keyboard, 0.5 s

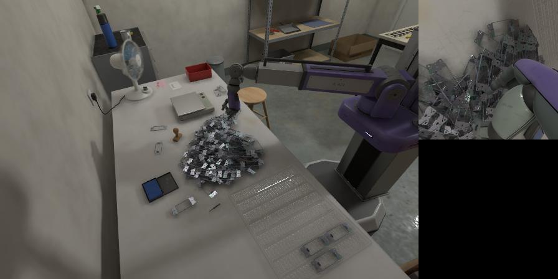R 35 687 946, -59 79 16, 47 50 -73, 24, tips 15 18 122, 15 77 123, 6 36 87, -9 32 79, -18 32 70. Base. Camera 819, -6 68 73, 100 9 0

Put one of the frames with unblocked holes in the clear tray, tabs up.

> d44 f76 w38 k18 e3 j12
